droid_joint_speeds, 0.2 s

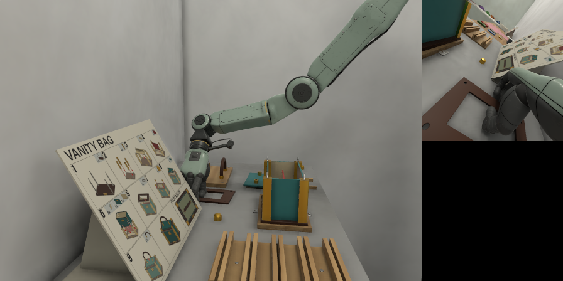R joints -11 33 43 42 -80 -100, 596 243 -2, -1 8 -100, -21 97 8, 19, tips 22 30 127, 23 84 130, 8 52 89, -13 48 80. Torso joints 758. Base. Camera 122 1089 373, 44 -88 -18, -89 -45 -1

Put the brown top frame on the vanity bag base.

[0.00, -0.01, 0.02, 0.00, -0.01, 0.01, 0.83, 0.000, 0.005, 0.003, 0.003, -0.014, 0.000, 0.000, 0.000, 0.000, 0.000, 0.000, 0.000, 0.000, 0.000, 0.000, 0.00]
